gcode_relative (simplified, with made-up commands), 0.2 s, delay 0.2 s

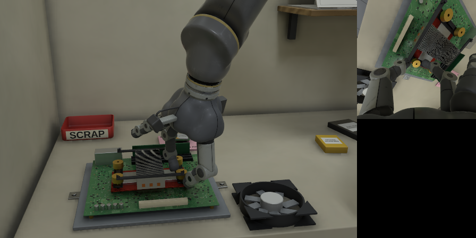R 540 157 62, 28 -10 -96, 90 -33 30, 28, tips 0 -27 176, 30 125 157, 0 24 178, -30 125 156. Base. Camera 202 707 398, 50 -80 -34, -85 -53 0

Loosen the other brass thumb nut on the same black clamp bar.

G91 G1 X0.0 Y0.0 Z0.0 A0.0 B0.0 C0.0 S23.5
M100 (thumb) 0.0 3.9 -0.1
M100 (middle) 0.0 -4.0 0.1
